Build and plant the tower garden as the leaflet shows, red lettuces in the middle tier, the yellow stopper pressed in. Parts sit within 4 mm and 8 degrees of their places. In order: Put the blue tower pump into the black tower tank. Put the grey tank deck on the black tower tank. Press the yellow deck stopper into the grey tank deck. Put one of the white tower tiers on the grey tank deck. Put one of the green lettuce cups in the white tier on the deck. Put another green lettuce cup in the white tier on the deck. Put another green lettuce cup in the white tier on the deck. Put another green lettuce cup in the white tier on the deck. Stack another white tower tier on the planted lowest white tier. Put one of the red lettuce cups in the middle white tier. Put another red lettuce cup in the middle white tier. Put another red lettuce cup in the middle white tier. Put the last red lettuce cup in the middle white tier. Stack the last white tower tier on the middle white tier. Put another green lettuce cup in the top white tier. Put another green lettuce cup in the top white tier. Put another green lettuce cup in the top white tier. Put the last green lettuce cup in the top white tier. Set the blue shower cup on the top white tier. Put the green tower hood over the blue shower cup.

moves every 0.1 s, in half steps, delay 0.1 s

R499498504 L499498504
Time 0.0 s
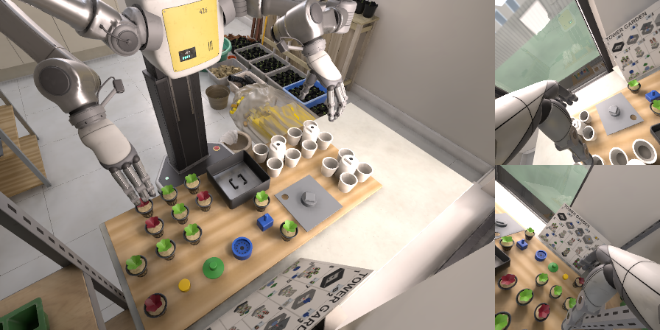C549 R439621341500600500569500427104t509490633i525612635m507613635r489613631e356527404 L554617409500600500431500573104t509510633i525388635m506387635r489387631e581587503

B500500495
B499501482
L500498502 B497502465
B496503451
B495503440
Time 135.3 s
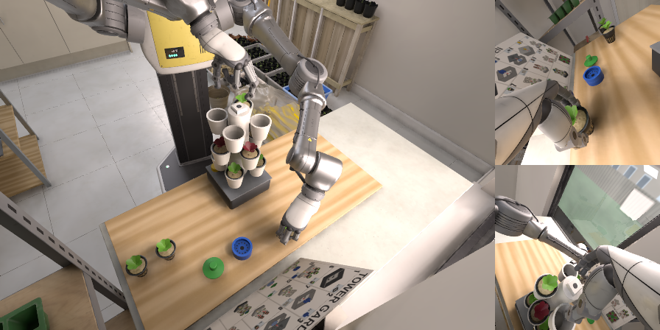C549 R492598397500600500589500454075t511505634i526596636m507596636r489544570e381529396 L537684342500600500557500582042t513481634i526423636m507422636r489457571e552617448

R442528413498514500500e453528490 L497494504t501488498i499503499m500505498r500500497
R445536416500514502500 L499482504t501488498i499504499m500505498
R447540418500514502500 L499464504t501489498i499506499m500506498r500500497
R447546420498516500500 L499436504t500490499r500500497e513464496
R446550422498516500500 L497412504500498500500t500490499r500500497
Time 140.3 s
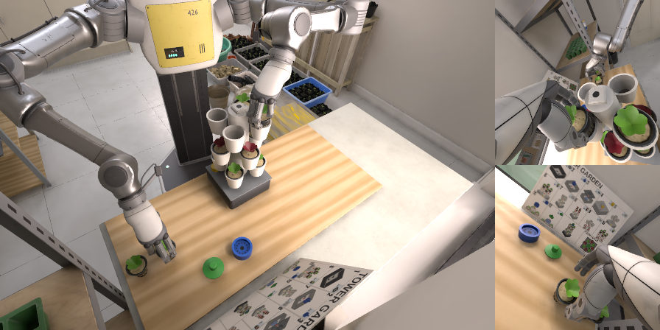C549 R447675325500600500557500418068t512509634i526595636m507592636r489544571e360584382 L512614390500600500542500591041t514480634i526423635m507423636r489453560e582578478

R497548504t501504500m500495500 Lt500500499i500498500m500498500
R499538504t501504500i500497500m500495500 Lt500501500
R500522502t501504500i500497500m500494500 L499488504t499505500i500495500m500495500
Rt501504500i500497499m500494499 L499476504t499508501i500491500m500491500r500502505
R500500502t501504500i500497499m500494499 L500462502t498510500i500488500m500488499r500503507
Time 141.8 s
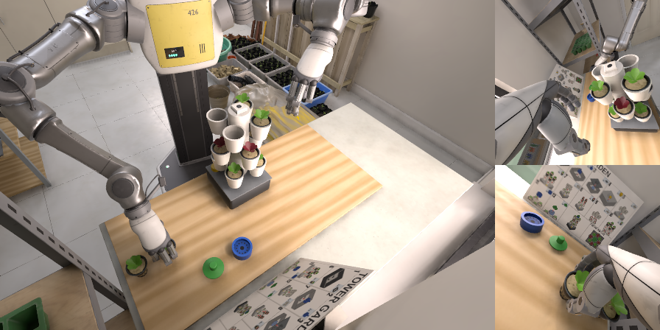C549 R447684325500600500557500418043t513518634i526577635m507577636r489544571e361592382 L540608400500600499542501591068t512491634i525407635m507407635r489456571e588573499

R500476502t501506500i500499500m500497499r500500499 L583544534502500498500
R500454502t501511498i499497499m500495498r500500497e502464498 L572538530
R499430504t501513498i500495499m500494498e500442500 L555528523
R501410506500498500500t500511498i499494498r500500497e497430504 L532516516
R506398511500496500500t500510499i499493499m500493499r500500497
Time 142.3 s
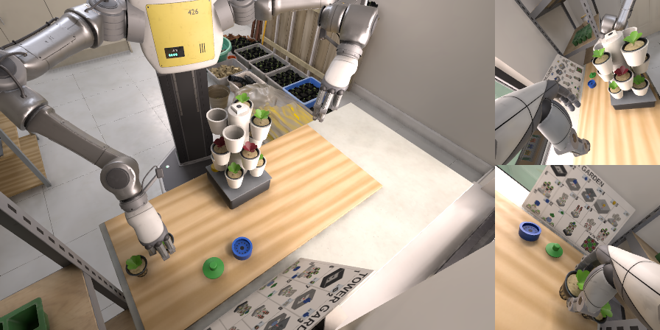C549 R447672326500600500558500418039t514521634i526577635m507576635r489544569e360584382 L559618407500600500542500591068t512491634i525407635m507407635r489456571e591575515

R511396518502496500500t500510499r500500497 L500500502
R518392523502494500500t500511499r500500497
R523396530500494500500t500511499m500495498r500501497e508430512
R529400535500494500500t500512498r500501497e512434512
R534404540t500512498r500501497e516440511
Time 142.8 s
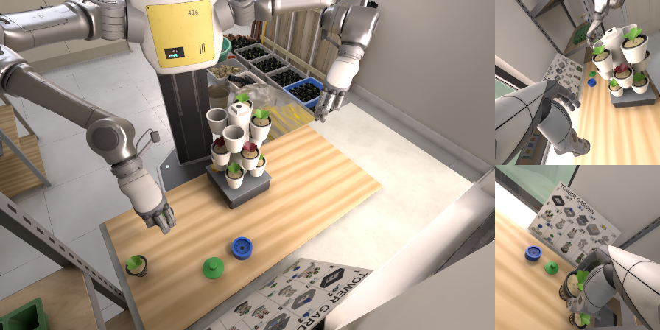C549 R453642332500600499562499421039t514520634i525576635m507575635r489544563e359561386 L560618408500600500542500591068t512491634i525407635m507407635r489456571e591576515

R539410547502494502500t500512498r500501497e521446510
R544414552500494500500t500511498e525450510
R548420555500494500500t500511498r500501499
R551426559t500511498r500501499
R554430564502494500500t500511499i500494499
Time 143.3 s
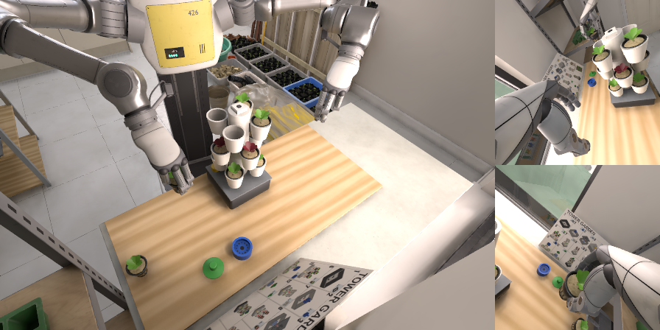C549 R464621344500600499565500424039t514521634i525576635m507575635r489546561e362550389 L560618408500600500542500591068t512491634i525407635m507407635r489456571e591576515

R556436566500494500500t500511499
R559442571500494500500t500511499e547460508
R561448571t500511498e553460509
R564454576500494500500t500511498e558466508
R562464575500494500500t500511498e559472508
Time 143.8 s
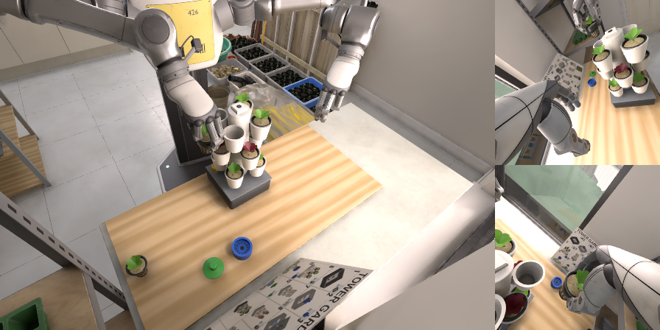C549 R481606363500600500568500427039t514521634i526576635m507575635r489546560e373539392 L560618408500600500542500591068t512491634i525407635m507407635r489456571e591575515

R561474571502496500500t500511498e560478506
R549488559t500511498e554488503
R532508540500498498500t500511499e539500498
R515526521t500511499
R501540508t500511499
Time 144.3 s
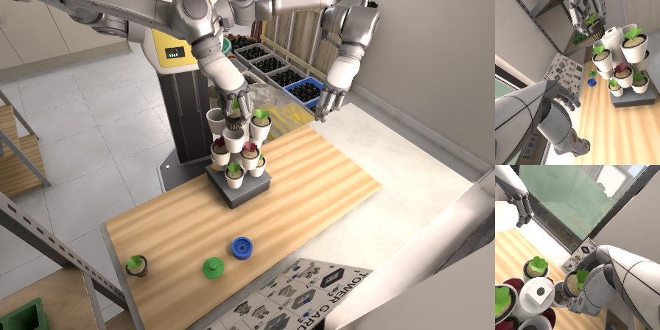C549 R495604379500600500571500429039t514520634i526576635m507575635r489546560e388534393 L560618408500600500542500591068t512491634i525407635m507407635r489456571e591576515

R497544504t500511498
R498540500t500511498
R498528502t500511498
Rt500511498
R496500501t500511499
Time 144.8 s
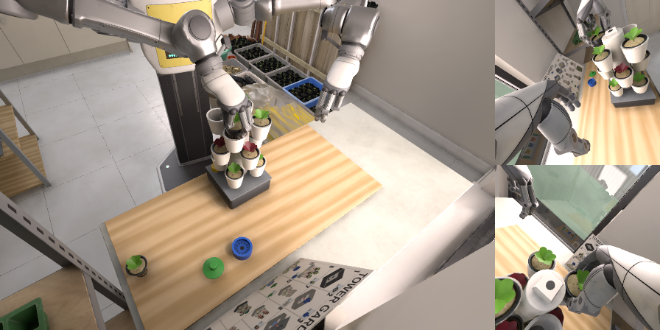C549 R495613379500600500571500429039t514521634i526576635m507575635r489546560e389539390 L560618408500600500542500591068t512491634i525407635m507407635r489456571e591575515

Rt499511499
Rt499511499
Rt500511498
Rt500511498
R496498501t499511498 L494498499
Rt499511498
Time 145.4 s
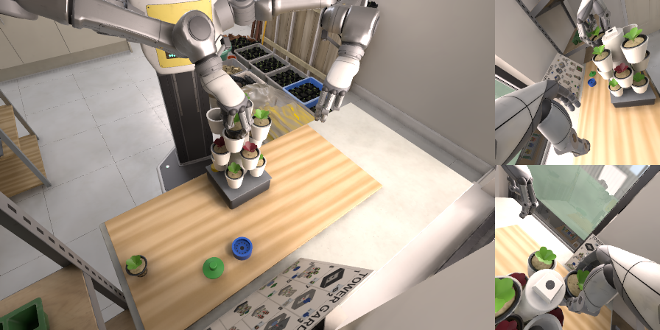C549 R495613379500600500571500429039t514521634i526576635m507575635r489546560e389539390 L560618408500600500542500591068t512491634i525407635m507407635r489456571e591575515

Rt499511498
Rt499511498
Rt499511499
Rt500508499i499495499m499496499
R496500499t500503500i500498500m500499500
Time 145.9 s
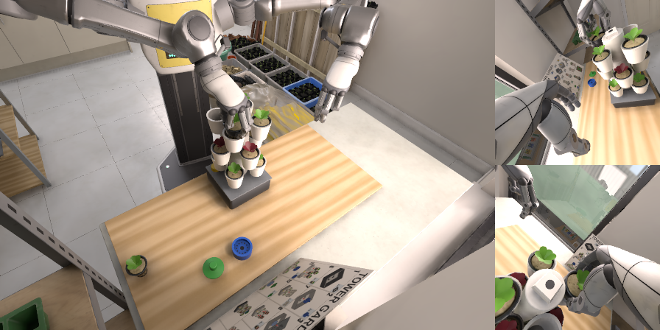C549 R494613379500600500571500429039t514521634i526576635m507575635r489546560e388539390 L560618407500600500542500591068t512491634i525407635m507407635r489456571e591576515

R496502499t500500499i500501500m500501500
Rt500499500
Ri500501500m500501500
Rt500499500i500501500m500501500
R497494504t500498500i500503500m500503500
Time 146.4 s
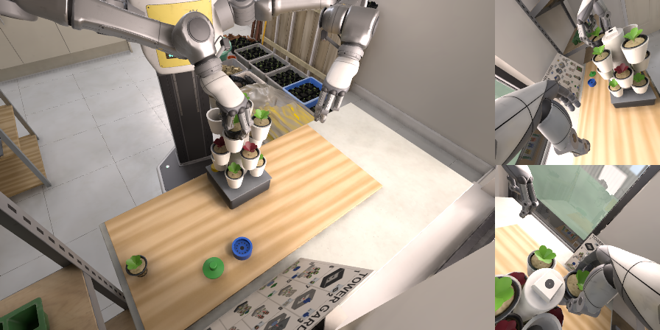C549 R494614378500600500571500429043t513519634i526578636m507577636r489546560e388540390 L560618407500600500542500591068t512491634i525407635m507407635r489456571e591576515

R497482504t499494500i500508500m500508500r500499503
R498468502t499491500i500511500m500512500r500499506
R498456502t498490500i499512500m500513500r500499507e502474514
R494454499t498490500i499511500m500512500r500499506
R486472489500502500500t499494500r500499505
